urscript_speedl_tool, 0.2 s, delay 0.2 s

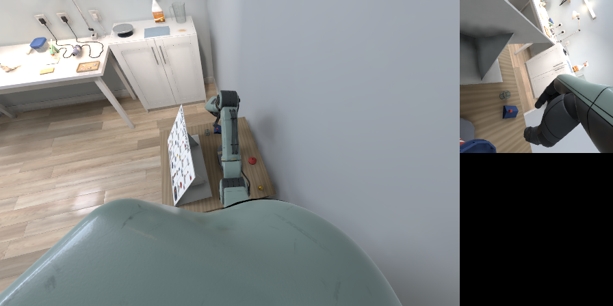R -55 655 638, 25 93 27, -76 1 65, 29, tips 19 23 149, 19 90 150, 8 52 89, -13 48 79. Base. Head 35 58. Camera 1609, 0 85 53, 100 0 0

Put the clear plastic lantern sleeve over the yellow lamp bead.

speedl(in_tool([0.093, 0.141, 0.151, -0.02, 0.07, 0.06]), a=5)
rq_move(189)
set_thumb([0.000, 0.000, 0.000])
set_index([0.000, 0.000, 0.000])
set_middle([0.000, 0.000, 0.000])
set_ring([0.000, 0.000, 0.000])
set_base([0.000, 0.000, 0.00])
set_head([0.00, 0.00])
